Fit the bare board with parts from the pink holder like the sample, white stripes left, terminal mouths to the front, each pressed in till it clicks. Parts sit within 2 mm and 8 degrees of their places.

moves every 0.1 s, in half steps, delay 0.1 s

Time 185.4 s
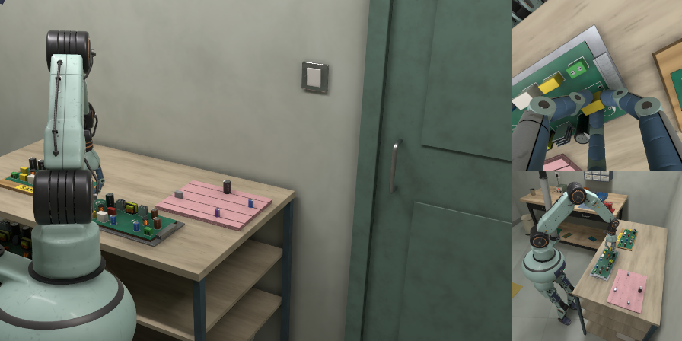C524 R372719686500600497497503600012t500486646i512507646m488507646e387594628

R500514500
R500510500
R500506500t500508496i492494496m509493495
R500506500
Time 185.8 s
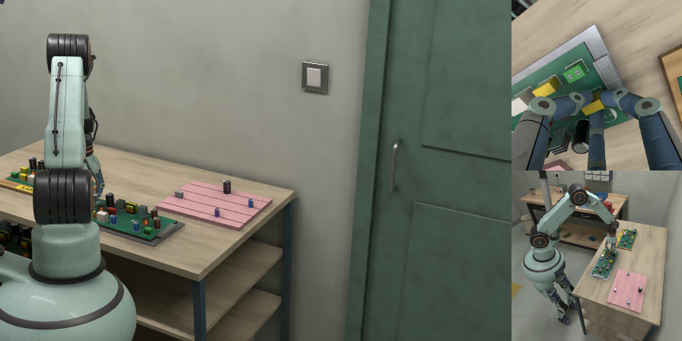C524 R372722685501600497497503600012t500486646i512507646m488507646e387595629

hold
R500504500
R500504500
hold
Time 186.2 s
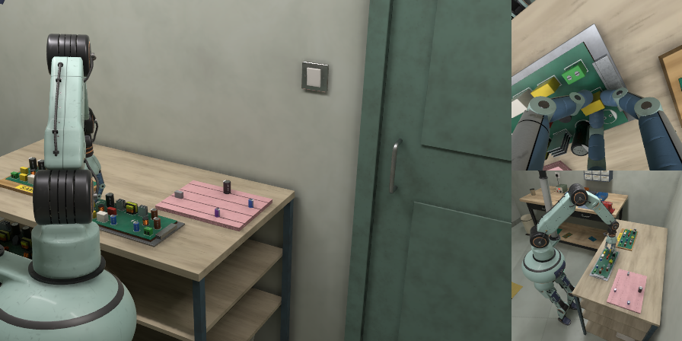C524 R372722686501600497497503600012t500486646i512507646m488507646e386595630

hold
R500508500t500515492i484490490m517489489
R500512500t500522486i474484481m527484479
R500516500t500524484i472483478m529482476
R501520498
